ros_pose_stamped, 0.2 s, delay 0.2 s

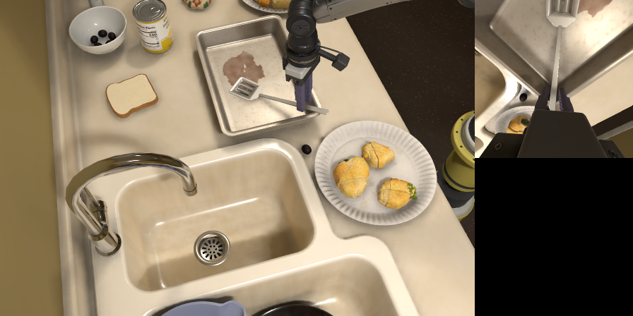R 423 -161 975, -8 8 -99, -74 -67 0, 20. Camera 701 419 1797, -10 -50 -86, -97 25 -4
pose: {position: {x: 0.4231, y: -0.1612, z: 0.9750}, orientation: {x: -0.914, y: 0.403, z: 0.055, w: 0.022}}
gripper: {position: 0.0195}

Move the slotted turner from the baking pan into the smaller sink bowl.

pose: {position: {x: 0.4224, y: -0.1598, z: 0.9650}, orientation: {x: -0.914, y: 0.402, z: 0.054, w: 0.022}}
